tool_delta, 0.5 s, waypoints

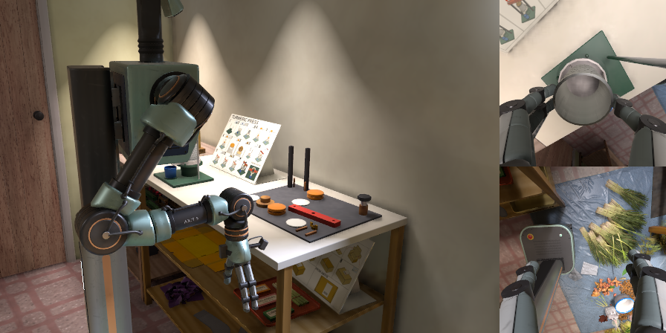R -25 600 969, 3 100 -5, 43 -6 -90, 126, tips 0 -75 146, 12 74 147, -12 74 147. L -286 439 1979, 0 100 0, -8 0 -100, 74, tips 0 47 145, 12 -45 147, -12 -44 147. Base. Camera 1426, 0 27 96, 100 -1 0

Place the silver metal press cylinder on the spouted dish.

R500500500t500500500i500500500m500500500 L500500506500500500485t500485499i500511499m500511499 B500500500
